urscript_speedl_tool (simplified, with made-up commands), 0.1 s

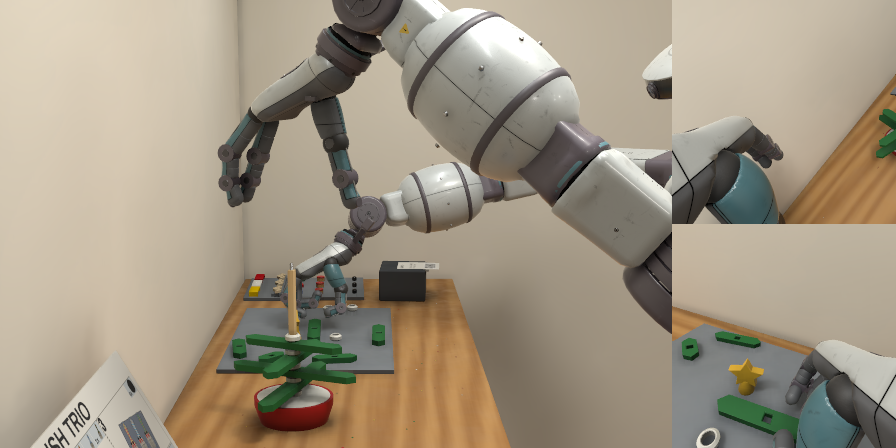R -49 551 2084, 2 93 -38, -100 2 0, 19, tips 24 30 133, 25 86 136, 9 54 93. L -51 162 1201, 0 100 0, 92 0 -39, 119, tips 21 14 152, 30 -130 154, 6 -130 154. Base. Camera 585, 0 17 99, 100 1 0

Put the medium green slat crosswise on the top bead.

right: speedl(in_tool([0.028, 0.012, 0.045, 0.00, 0.00, 0.00]), a=5)
right: rq_move(213)
right: set_thumb([-0.001, 0.017, -0.001])
right: set_index([0.000, 0.000, 0.000])
right: set_middle([0.000, 0.000, 0.000])
left: speedl(in_tool([0.000, 0.000, 0.000, 0.00, 0.00, 0.00]), a=5)
left: rq_move(0)
left: set_thumb([0.000, 0.000, 0.000])
left: set_index([0.000, 0.000, 0.000])
left: set_middle([0.000, 0.000, 0.000])
set_base([0.000, 0.000, 0.00])
